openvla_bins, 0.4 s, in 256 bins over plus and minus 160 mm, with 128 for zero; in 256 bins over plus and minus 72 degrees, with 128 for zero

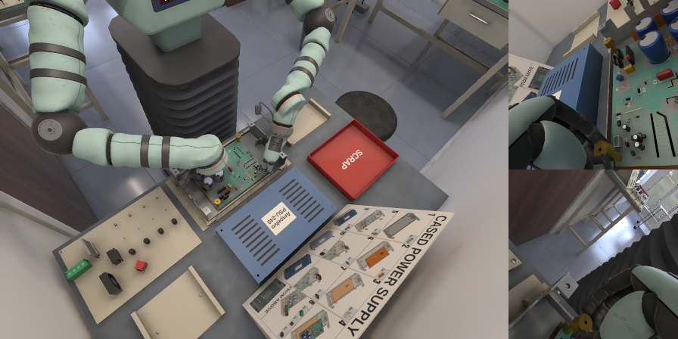R -192 -8 765, -8 47 88, -68 -67 30, 20, tips 12 23 105, 18 55 105, 3 56 105. L 40 -12 792, -8 47 88, 23 -85 48, 7, tips 14 -28 104, 17 -52 106, 4 -44 104. Base. Camera 731, 8 -47 -88

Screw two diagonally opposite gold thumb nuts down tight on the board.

128 129 128 128 125 124 63 128 128 128 128 128 128 129 128 128 128 129 128 123 152 173 0 128 129 128 128 129 127 128 128 128 128 128 128
